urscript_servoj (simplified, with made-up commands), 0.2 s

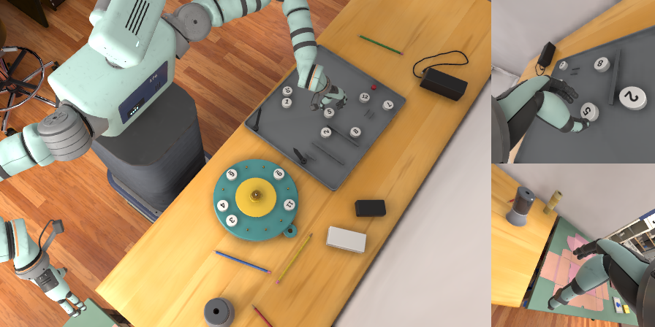R joints 126 141 -95 131 -121 88 -169, 361 -481 263, 1 0 -100, 94 -34 1, 81, tips 13 -10 103, 18 89 104, 3 90 105. L joints 64 87 -66 111 73 -88 127, 526 419 51, 0 -1 -100, -67 -75 1, 41, tips 13 -13 104, 20 -66 106, 5 -66 105. Torso joints 158. Base. Camera 718 -310 1198, -23 31 -92, 79 61 1
right: servoj([2.2010, 2.4663, -1.6655, 2.2852, -2.1131, 1.5335, -2.9562])
right: rq_move(0)
right: set_thumb([0.013, -0.010, 0.103])
right: set_index([0.018, 0.089, 0.104])
right: set_middle([0.003, 0.090, 0.105])
left: servoj([1.1109, 1.5159, -1.1460, 1.9419, 1.2782, -1.5410, 2.2183])
left: rq_move(125)
left: set_thumb([0.013, -0.013, 0.104])
left: set_index([0.020, -0.066, 0.106])
left: set_middle([0.005, -0.066, 0.105])
set_torso([0.158])
set_base([0.000, 0.000, 0.0000])

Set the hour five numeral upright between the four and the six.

left: servoj([1.1128, 1.5102, -1.1462, 1.9379, 1.2783, -1.5440, 2.2191])
left: rq_move(126)
left: set_index([0.020, -0.067, 0.105])
left: set_middle([0.004, -0.067, 0.105])
set_base([0.000, 0.000, -0.0004])
